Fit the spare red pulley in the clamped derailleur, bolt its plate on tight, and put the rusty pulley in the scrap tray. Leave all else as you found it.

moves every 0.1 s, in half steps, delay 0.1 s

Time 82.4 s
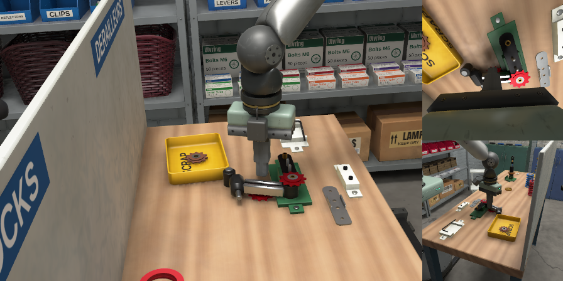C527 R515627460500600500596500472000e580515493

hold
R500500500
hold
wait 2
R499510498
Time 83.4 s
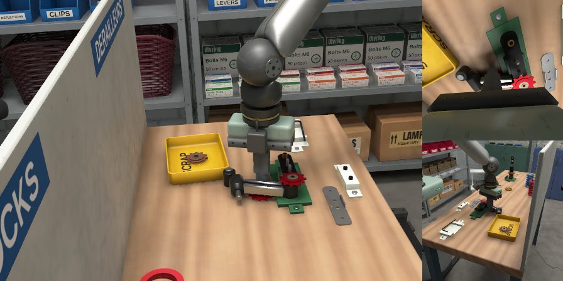C527 R514632459500600500596500472000e578517492

hold
hold
hold
hold
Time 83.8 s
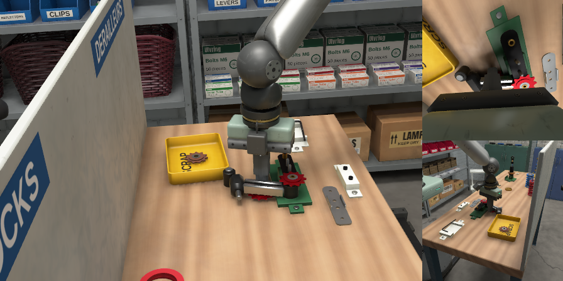C527 R514632459500600500596500472000e577517492

R501502510
R499504519
R499504527
R498504530502500499500e503506518
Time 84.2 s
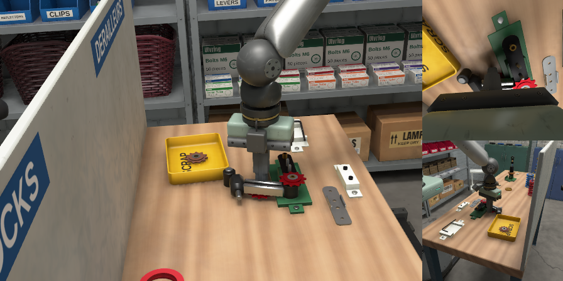C527 R514632462500600499596500472000e578517494

R497500528
R498498523
R499498513
R499500504
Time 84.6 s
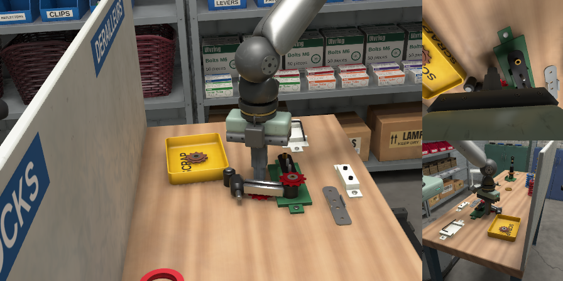C527 R514632467500600500596500472000e579518497

hold
hold
R501492489
R502484477
R502488468
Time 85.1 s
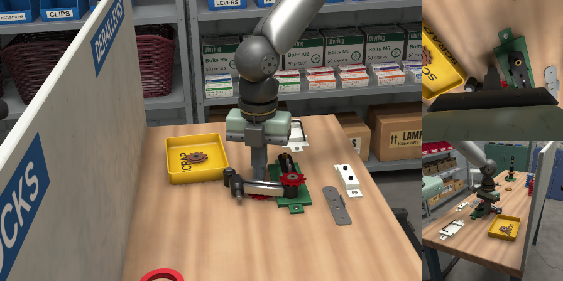C527 R514631466500600500596500472000e579517495

R503496466
R503504472
R502508485
R500512494
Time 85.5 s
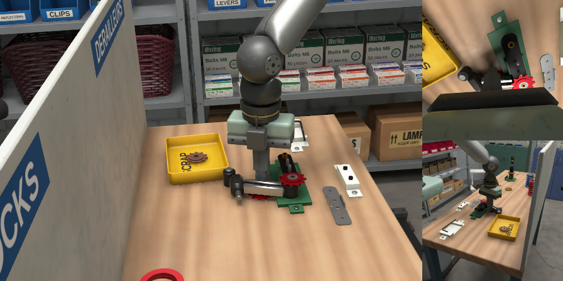C527 R514630459500600500596500472000e578517492

R499512498
hold
hold
R499508502
R500508506
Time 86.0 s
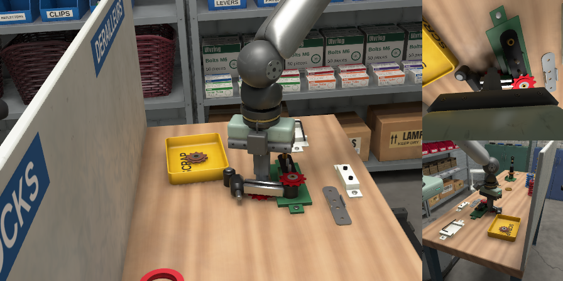C527 R514631459500600500596500472000e577517492

R500508508
R499506511
hold
hold
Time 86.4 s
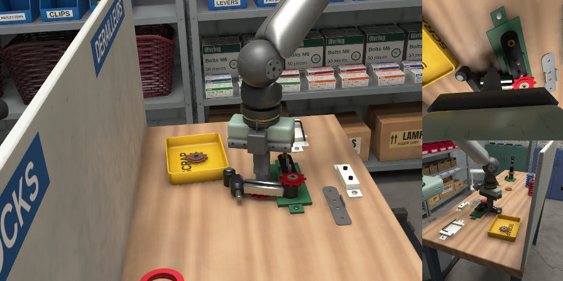C527 R514632460500600500596500472000e578517493

hold
R500490500
R501472502
R501448502500504500500
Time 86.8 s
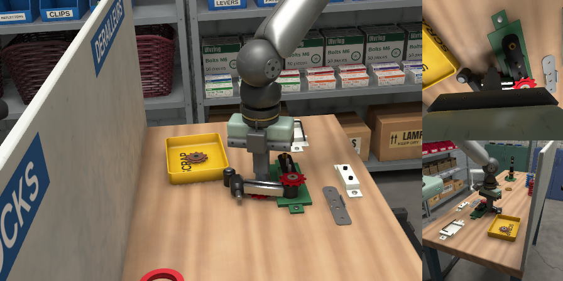C527 R514630460500600500596500472000e579516493

R504436507500514500510
R510442520500542500507
R515456533500570500500
R524478552500588500500e536468497
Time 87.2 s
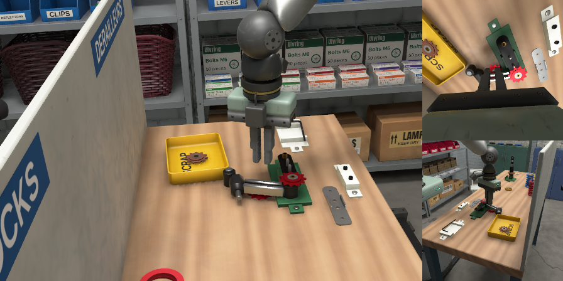C527 R516618464500600500587500451004e587507491

R530492567500598500506e535472501
R535498576500604500500
R535500578500604500504
R538502579500604500500
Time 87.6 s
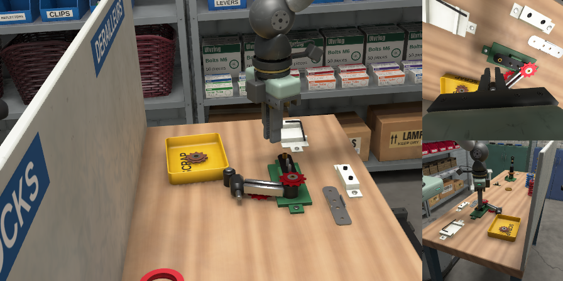C527 R523616478500600500529500404014e595501490

R538500579500604500500
R538500579500604500500
R536500581499604498500
R538502579499604498500e516492506
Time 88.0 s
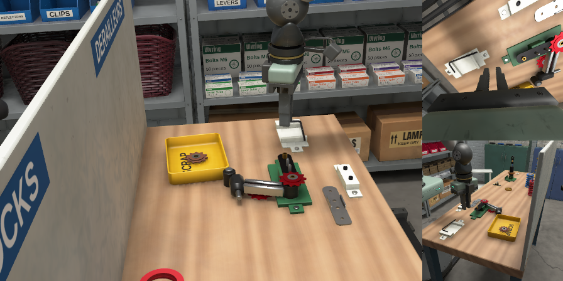C527 R532616498500600500442500418014e600498489

R536508575500602500500e512496507
R533524568500602500500e498504507
R525540555500596500500e483512507
R519538539502574499500e479512506
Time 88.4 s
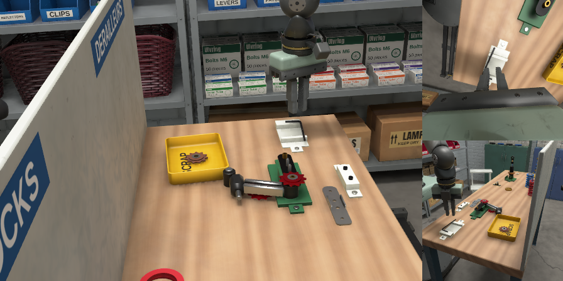C527 R539619512500600499404500473014e600498491

R511528524502550499500e484510502
R505514511500524500500
R501506504500506500500
hold
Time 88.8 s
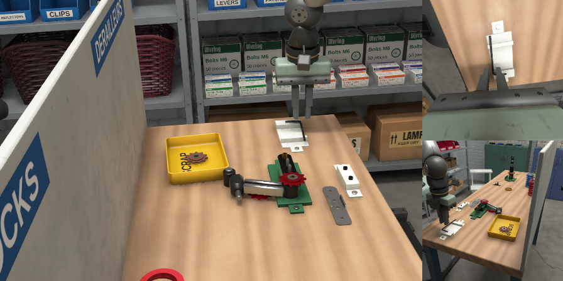C527 R541625516500600500400500505014e598500492

hold
hold
R500510500
R500522500
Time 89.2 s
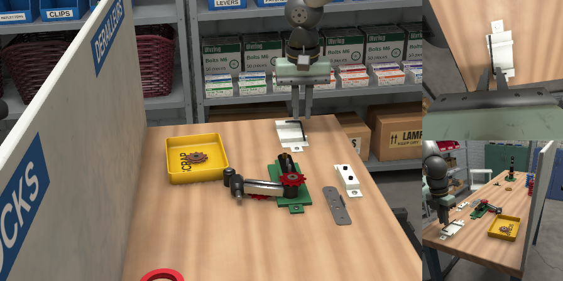C527 R541625516500600500400500505014e597500492

R500526500
R502522499
R500512500
hold
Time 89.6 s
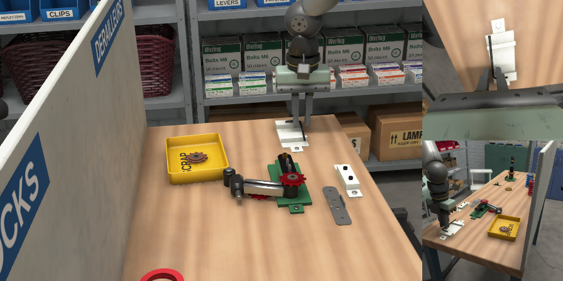C527 R541630516500600500400500505014e595502493

R500500500
R500500500500500500497
hold
R500500500500500500497
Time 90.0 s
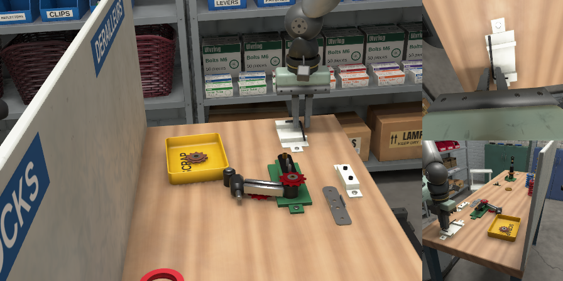C527 R541630517500600500400500505011e595502493

hold
R500500500500500500497
hold
hold
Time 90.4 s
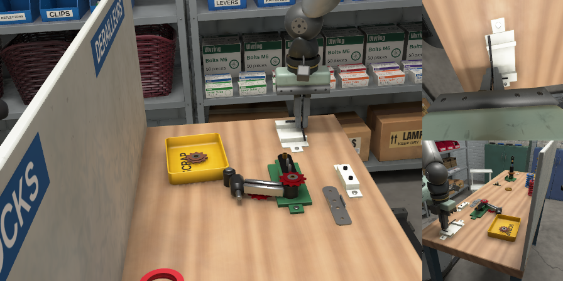C527 R541630517500600500400500505003e595502493

hold
R499488498
R497474497500500500508
R488458487
R478448473
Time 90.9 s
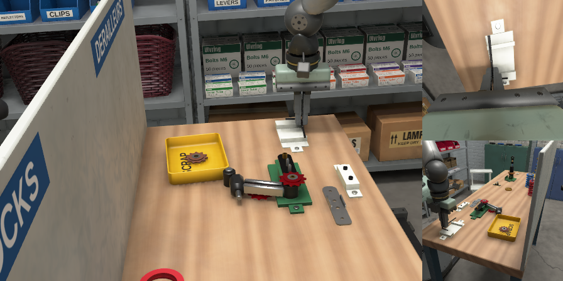C527 R540626516500600500400500505004e597500491

R463458454
R451476439500498500500
R442490430
R442496429500498500500
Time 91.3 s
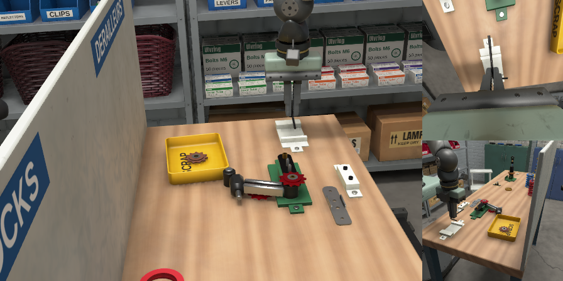C527 R530618503500600500400500504004e595499484

R439500427500498500500
R439502427500496500500
R448510435
R457518447
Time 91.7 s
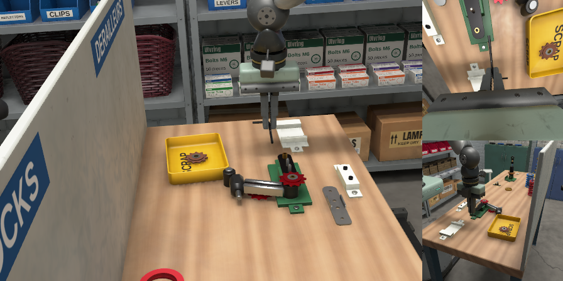C527 R518618489500600501400500502004e587504478

R470534465
R484546479e472526503
R494538491e480520510
R498524499e489512505
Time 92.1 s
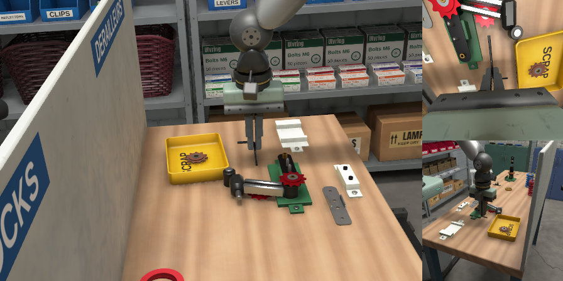C527 R512627482500600501400500502004e581509477

R500512500e494506502
R501506502e498502501
hold
R500500500
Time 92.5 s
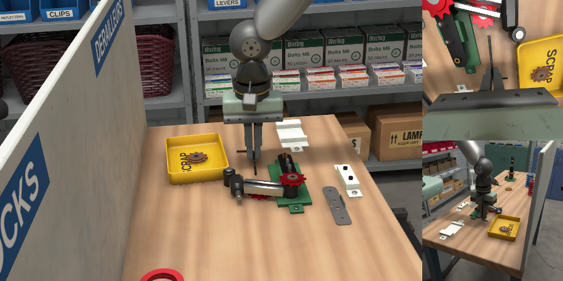C527 R512629482500600500400500502004e580510477

hold
hold
R499510498
R501518496
R500520492
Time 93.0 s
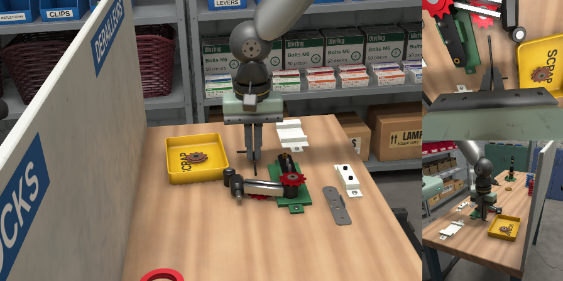C527 R512630482500600500400500502004e579511477

R501516487
R502510483
R501502479
R501498479
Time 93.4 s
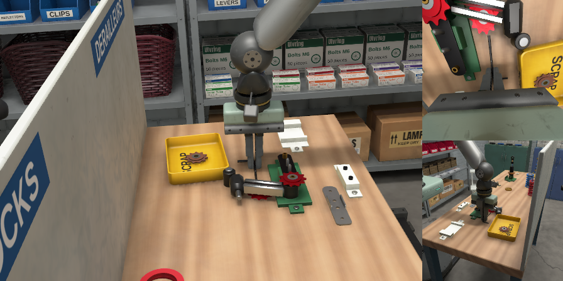C527 R512633479500600500400500502004e578512475

R501500479
R502500477
R502500477
R501500479
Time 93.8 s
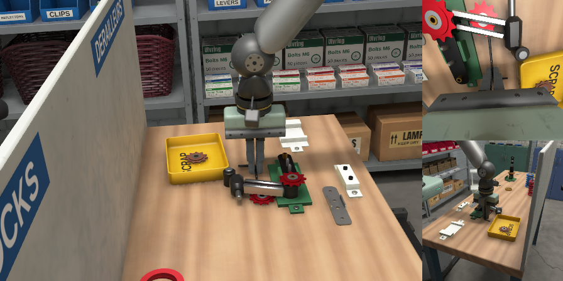C527 R513633473500600501400500502004e578511473

R501500479
R503500479
R501500481
R499500490
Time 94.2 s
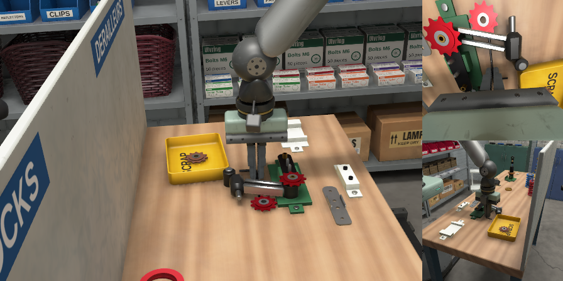C527 R513633469500600501400500502004e578511470

R499500496
hold
hold
R508500498
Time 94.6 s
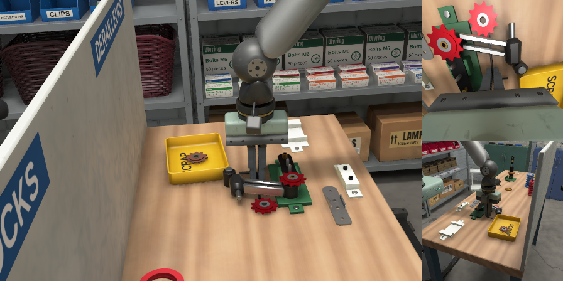C527 R513633468500600500400500502004e578511470

R514500496
R510500489
R504500482
R501500479
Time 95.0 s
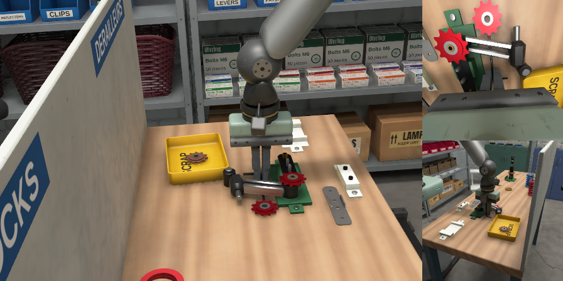C527 R515633465500600501400500502004e578510469

R501500479
R500500477
R501500479
hold
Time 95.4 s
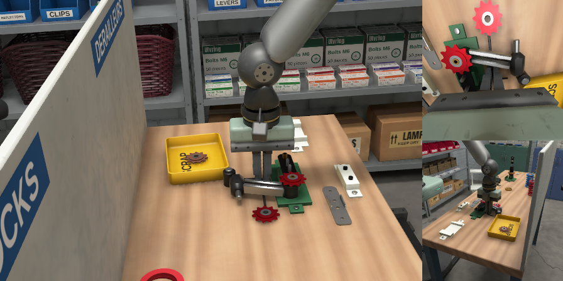C527 R515633461500600501400500502004e578510466

hold
R500500500
hold
R501500502
R500500516
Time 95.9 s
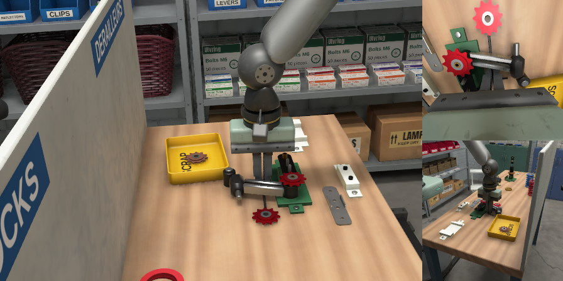C527 R515633461500600500400500502004e578510466

R499500535
R497498552
R496498561
R497500565
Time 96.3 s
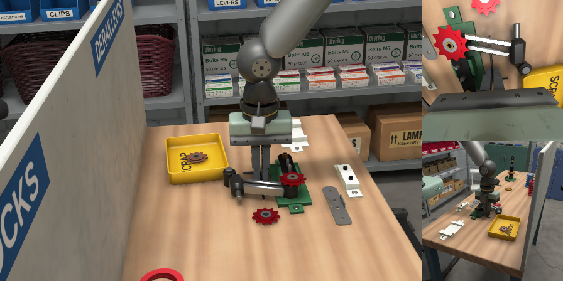C527 R514633471500600500400500502004e578510471

R499498565
R500486570
R503472580
R509466589e525486549
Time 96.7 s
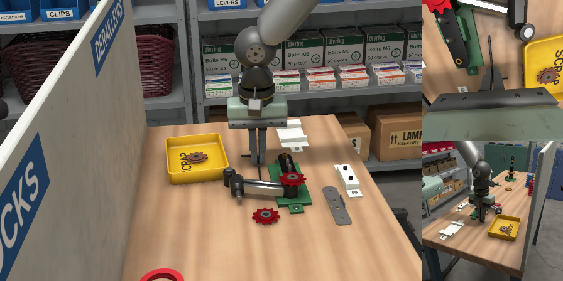C527 R514630487500600500400500502004e580510479

R522466591
R545478583
R568490571500502500500
R580498561500504500500
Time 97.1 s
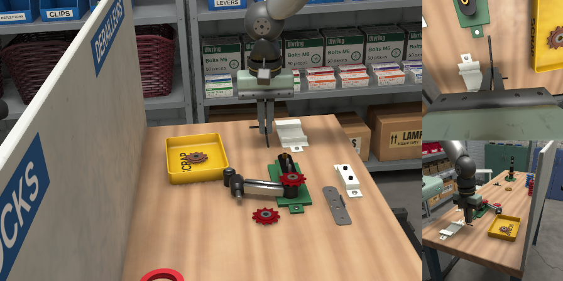C527 R524625505500600500400500502004e589505488

R581500555500504500500
R566504545500504500500
R548506533
R527512518
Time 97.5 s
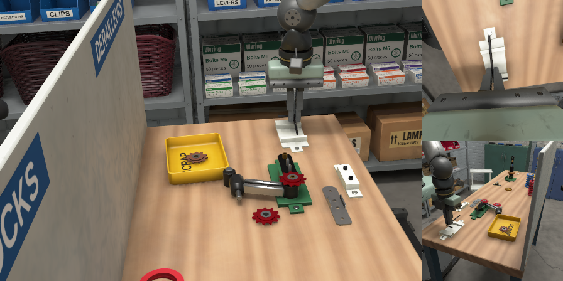C527 R539626515499600500400499505004e596501492

R512518507
R503520503
R501518502500500500510
R500510500
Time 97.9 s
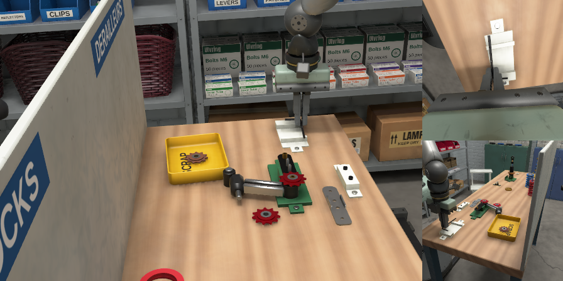C527 R541630517500600500400500505014e595502493

R499504498
hold
hold
hold
R500484500
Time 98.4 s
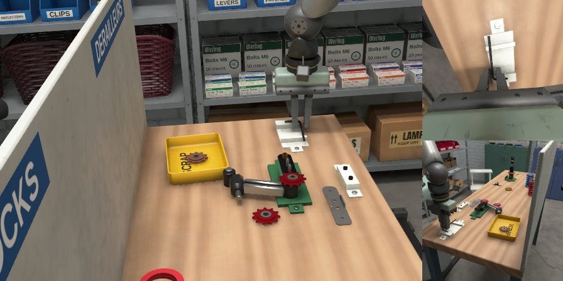C527 R540630516500600500400500505014e594502493

R500466500500500500506
R499446496500494500500
R494436487499484498509
R489446466500458500500
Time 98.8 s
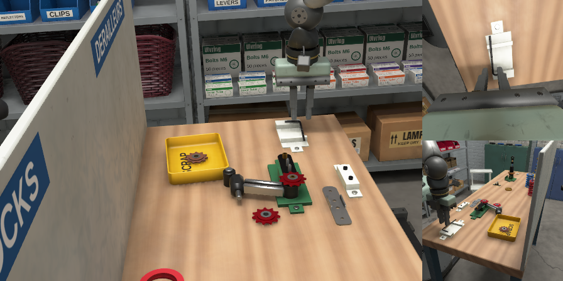C527 R540621516500600500400500501029e600498490

R481464443500432500509
R475484422499414498500e504496493
R469496407500404500509e495502495
R469500401500402500500
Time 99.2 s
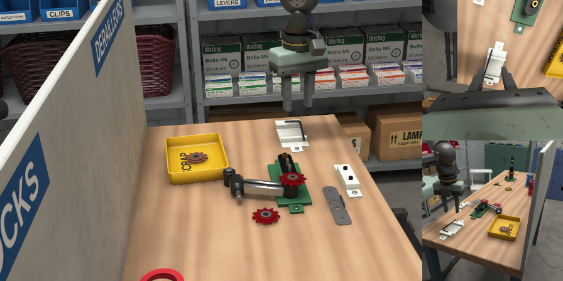C527 R534614499500600500419500441047e602496487

R468500397500402500509
R467502399500402500500
R468500401500402500508
R467500399500402500500
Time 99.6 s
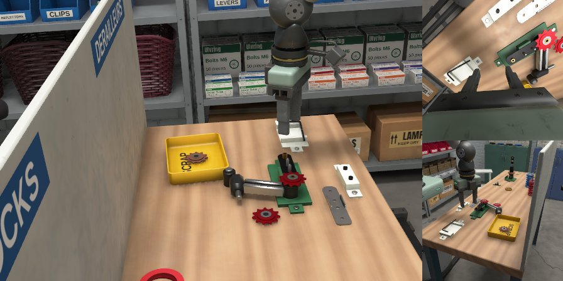C527 R528615479500600500473500404064e597498485

R467500399500402500500e464524497
R467500399500402500500
R468502401500402500500
R470508402498402501500
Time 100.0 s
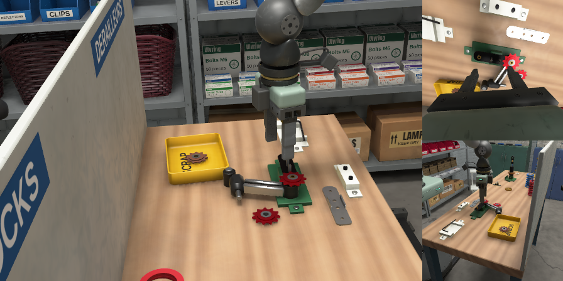C527 R521614457500600501547501412064e588504483

R472516408498406499500
R477534428500420500500
R482550449500438500500
R491544473500464500500
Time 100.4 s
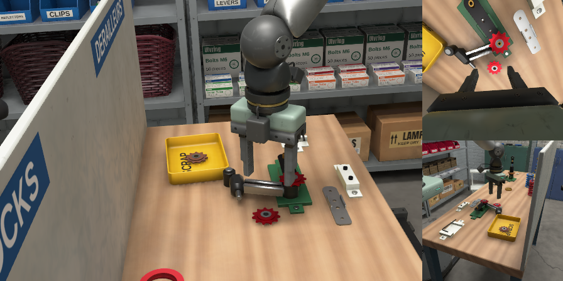C527 R515620439500600500591500460064e577514481

R497528490
R501514498499498502500
R501506502
R499502502500500500500
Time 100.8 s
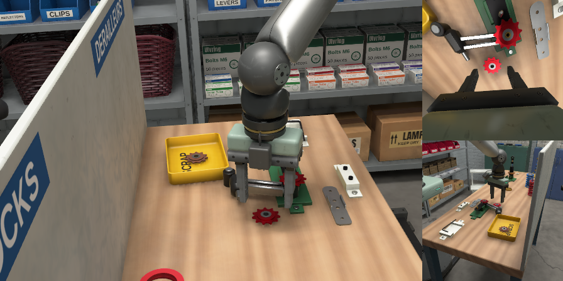C527 R514626436500600500595500470064e575516480

hold
R500500500
hold
R500502500
R500510500e495508505
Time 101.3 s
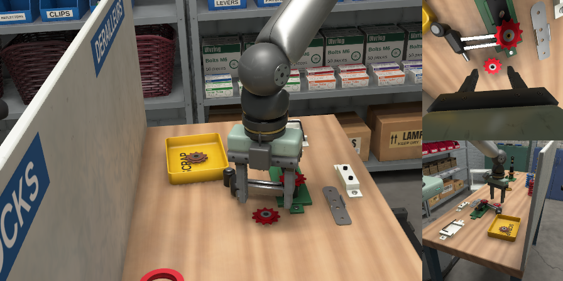C527 R514626437500600500595500470064e575516480

R500518500e491512504
R500522500
R500522500
R500522500
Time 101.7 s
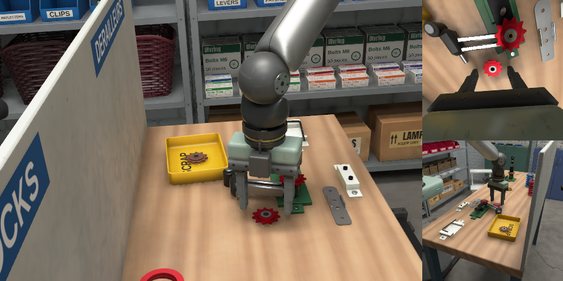C527 R514630436500600500595500470064e573519481

R500518500
R500510500
hold
hold
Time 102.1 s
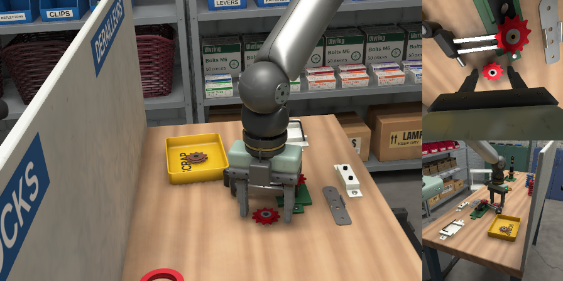C527 R514633437500600500595500470064e572520480

R500500500500500500477
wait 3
R500500500500500500494
hold
hold
R500484500
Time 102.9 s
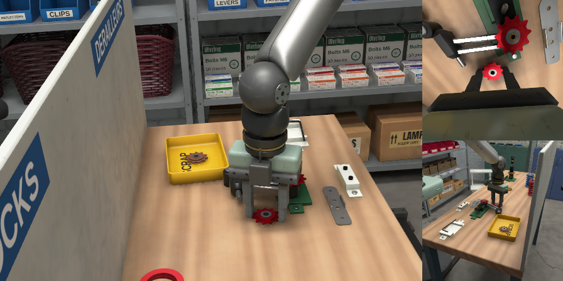C527 R514633437500600500595500470045e572520480

R500468500
R500450500
R500440500
R502438508500498500500
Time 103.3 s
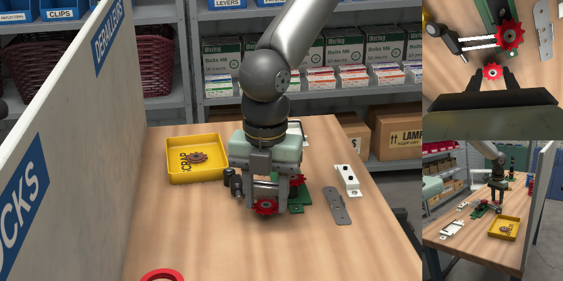C527 R514625437500600500595500470045e576515481

R507444517500496500500
R515464540500490500500
R522484560500484500500e530484544
R526496582499476498500e533486555
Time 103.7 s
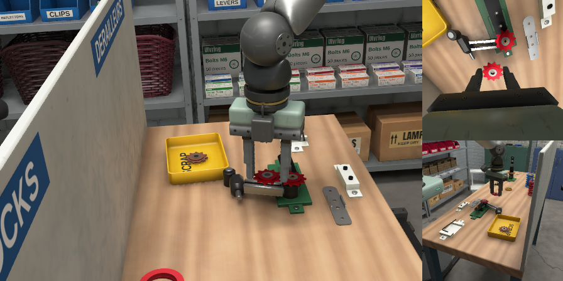C527 R516615443499600500597501475045e583509487

R531500593499472498500e538486556
R531502593500472500500e542486555
R530504589500474500500e540490549
R523512570500480500500e527498538
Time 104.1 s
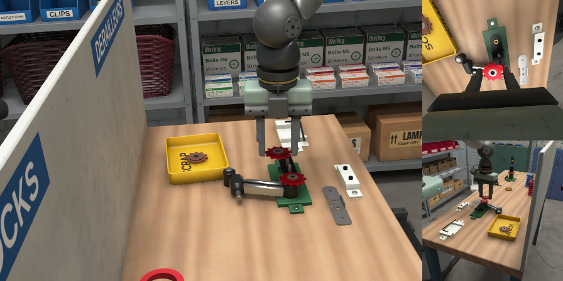C527 R524615465500600500600500498045e592506499

R517524547502488499500e512506528
R508528523502494499500e498508515
R502524508
R501514502
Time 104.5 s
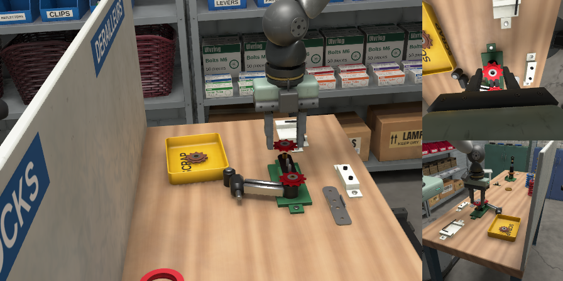C527 R526619472500600500600500504045e593508503

R500506500
hold
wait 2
R500502500
R500506500
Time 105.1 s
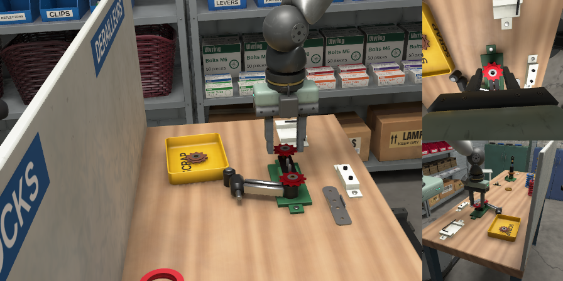C527 R526621472500600500600500504045e592508503

R500508500
R500506500
hold
hold
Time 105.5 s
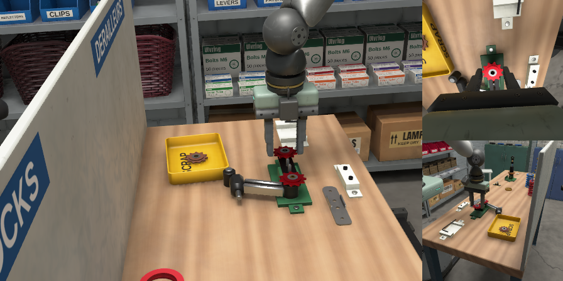C527 R526622472500600500600500504045e591509503

hold
R500504500
R500508500
R500508500
R500506500500500500511
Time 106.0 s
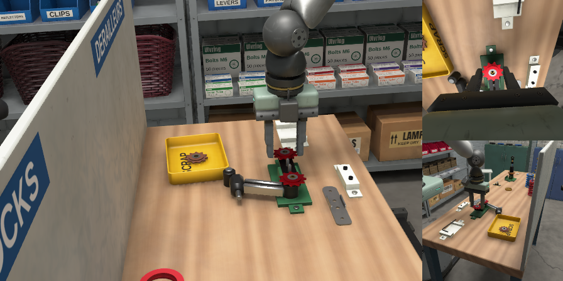C527 R526623472500600500600500504045e591509503

hold
hold
hold
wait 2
R500488500
